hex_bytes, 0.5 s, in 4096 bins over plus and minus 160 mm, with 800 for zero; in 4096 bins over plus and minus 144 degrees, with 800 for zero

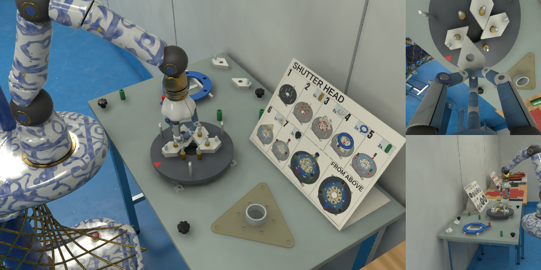R -94 830 872, 1 100 1, 76 -1 -65, 5, tips 0 -10 146, 10 5 146, -8 5 146. Base. Camera 994, -3 69 73, 100 4 0

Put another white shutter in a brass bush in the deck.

7A87FE9098017FF7FCFFF800800800800800800800800800800800800
